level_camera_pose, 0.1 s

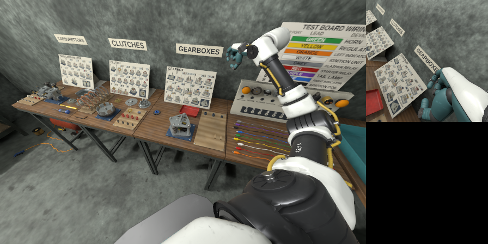R 238 249 654, -16 91 37, -31 -41 86, 14, tips 17 26 106, 18 65 107, 7 43 74, -10 40 65, -22 39 59. Base. Head -29 46. Camera 688, 0 72 69, 100 0 0
R560562413484591537469459586014t500500500i500500500m500500500r500500500l500500500 B500500500 E500500

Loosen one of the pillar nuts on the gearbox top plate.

R556575417486593533472464589015t500499500i499503500r500500501
